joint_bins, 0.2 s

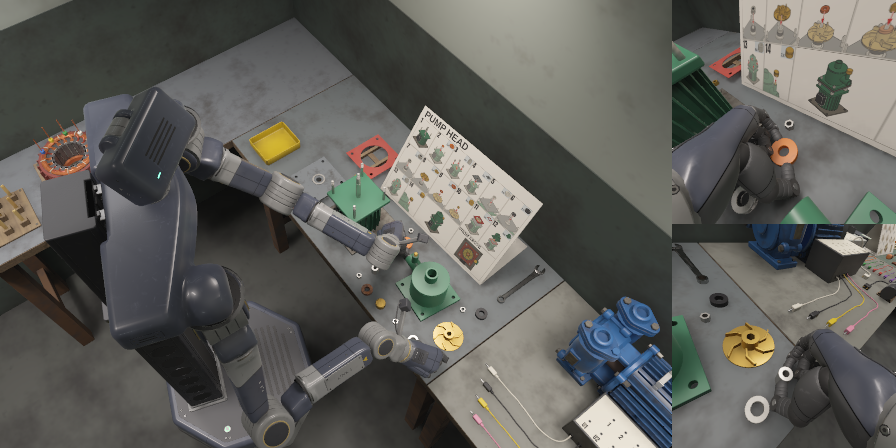R joints 75 34 -95 87 5 -52 78, 530 -289 6, 23 26 -94, 74 -67 0, 6, tips 18 31 106, 18 61 108, 6 44 73, -10 40 65, -21 39 58. L joints -18 46 -47 38 -10 -85 139, 596 34 -3, 37 -7 -93, -20 -98 -1, 19, tips 16 -23 106, 17 -69 107, 6 -44 69, -10 -40 61, -21 -40 55. Torso joints 575. Base. Camera 198 -695 1466, 13 50 -86, 95 -30 -3

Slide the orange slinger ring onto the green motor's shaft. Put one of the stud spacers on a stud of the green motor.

136 142 124 148 150 120 113 0 128 131 127 129 126 127 128 128 127 128 128 127 128 129 127 136 129 128 154 127 108 117 10 128 129 128 129 127 129 128 128 126 128 128 127 127 129 127 127 128 128 128
